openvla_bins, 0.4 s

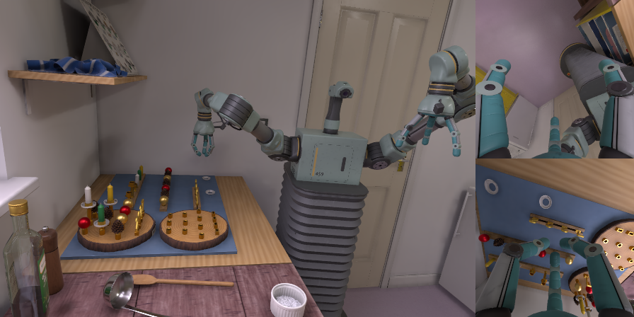R -153 -26 1295, -7 94 34, -8 33 -94, 20, tips 0 -18 147, 15 9 147, -15 9 147. L 572 -41 880, -8 96 27, -100 -8 -1, 142, tips 0 82 147, 71 -41 147, -71 -41 147. Base. Camera 568, 8 -96 -27

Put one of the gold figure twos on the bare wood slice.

118 149 121 121 98 119 36 128 128 128 128 128 128 128 128 128 128 128 128 128 128 128 255 128 128 128 128 128 128 128 128 128 128 128 128
